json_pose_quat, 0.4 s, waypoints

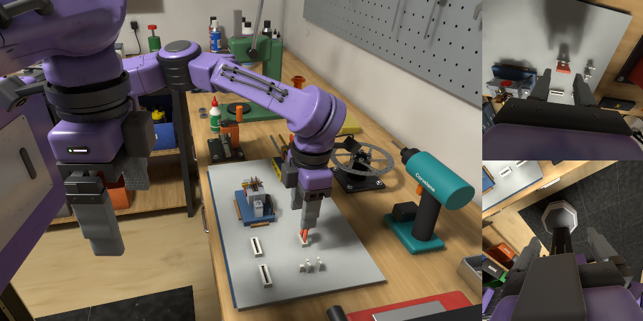R 346 -95 280, 0 0 -100, 0 -100 0, 94. L 594 102 94, 1 0 -100, 22 -98 0, 44. Base. Camera 483 -368 527, -2 83 -55, 100 1 -1
{"right": {"position": [0.346, -0.095, 0.280], "rotation": [0.000, -1.000, 0.000, 0.000], "gripper": 0.094}, "left": {"position": [0.594, 0.102, 0.094], "rotation": [0.001, -0.994, -0.111, -0.003], "gripper": 0.044}, "base": [0.000, 0.000, 0.000]}

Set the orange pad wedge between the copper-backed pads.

{"left": {"position": [0.595, 0.102, 0.075], "rotation": [-0.002, -0.994, -0.106, 0.001]}}
